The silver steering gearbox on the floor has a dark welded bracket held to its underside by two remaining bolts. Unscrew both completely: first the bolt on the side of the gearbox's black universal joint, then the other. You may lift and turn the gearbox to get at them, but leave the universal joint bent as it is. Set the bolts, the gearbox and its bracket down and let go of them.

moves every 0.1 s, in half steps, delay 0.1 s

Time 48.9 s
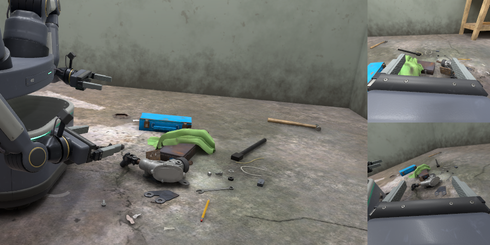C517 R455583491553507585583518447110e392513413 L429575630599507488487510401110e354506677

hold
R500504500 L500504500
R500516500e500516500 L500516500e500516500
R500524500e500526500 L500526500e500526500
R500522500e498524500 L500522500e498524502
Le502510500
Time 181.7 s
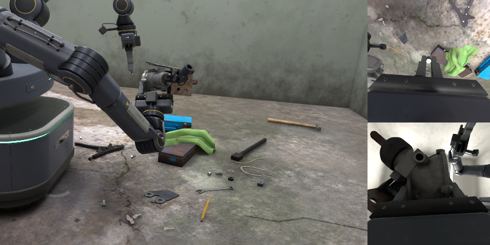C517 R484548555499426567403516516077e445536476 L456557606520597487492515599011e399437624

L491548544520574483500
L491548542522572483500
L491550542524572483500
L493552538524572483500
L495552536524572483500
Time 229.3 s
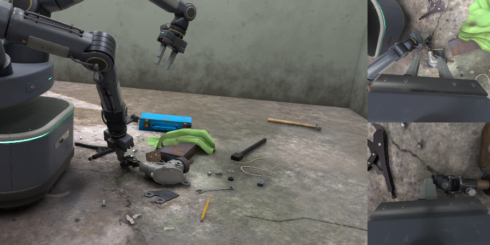C517 R452642597506593537582516446000e443530522 L484552624469591474575541552040e442469598

R498454494500500500540
R498438492500500500540
R498422492500500500540
R498412492500500500540
R498404492500500500528
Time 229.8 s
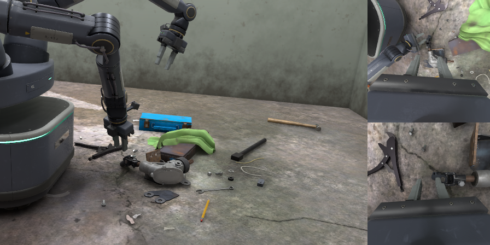C517 R452627595506593537582516446039e446518520 L484552624469591474575541552040e442469598

R496404492
R496418492
R498438494
R500466496
hold
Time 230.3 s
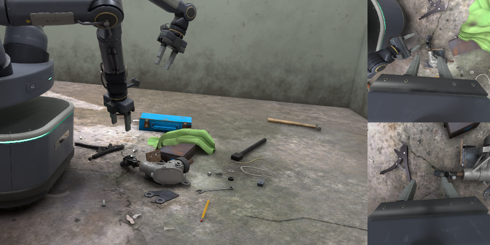C517 R451606593507593537582516445060e448500514 L484552624469591474575541552040e442469598

R498500500
hold
hold
hold
hold
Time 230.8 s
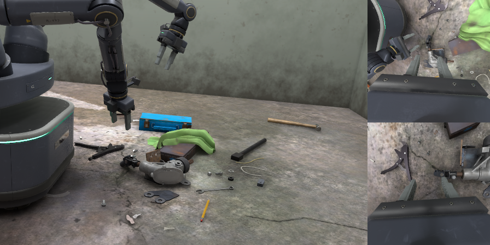C517 R451606593506593537582516446060e448499513 L484552624469591474575541552040e442469598

hold
hold
hold
hold
hold
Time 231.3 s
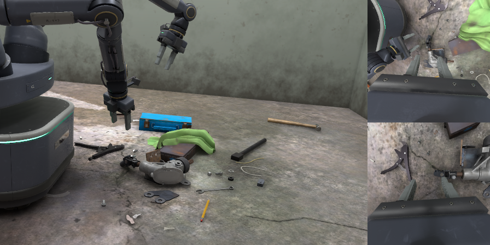C517 R451606593506593537582516446060e448499513 L484552624469591474575541552040e442469598

done
